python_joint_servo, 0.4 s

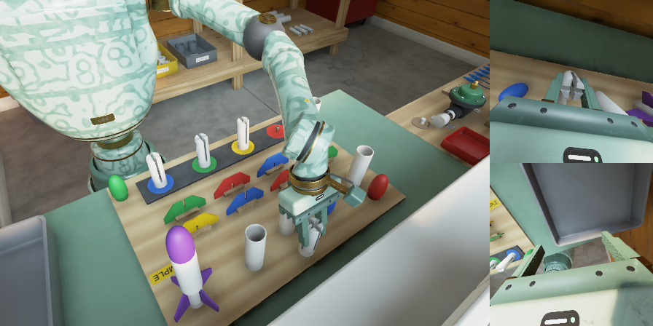R joints 115 51 -101 106 -114 108 -161, 478 -254 249, 0 0 -100, 0 -100 0, 110. L joints 88 31 -89 50 100 -78 52, 688 324 106, 28 5 -96, 14 -99 -1, 33. Torso joints 305. Base. Camera 910 68 620, -63 30 -71, 43 90 1
right.servo_j([2.004, 0.897, -1.770, 1.849, -1.995, 1.881, -2.812])
right.gripper.move(0.110)
left.servo_j([1.539, 0.548, -1.557, 0.875, 1.738, -1.365, 0.905])
left.gripper.move(0.033)
torso.move(0.305)
base.move(0.000, 0.000, 0.000)

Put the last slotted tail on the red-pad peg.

right.servo_j([2.001, 0.897, -1.770, 1.849, -1.996, 1.879, -2.810])
left.servo_j([1.610, 0.724, -1.558, 1.090, 1.814, -1.436, 0.820])
left.gripper.move(0.023)
torso.move(0.306)
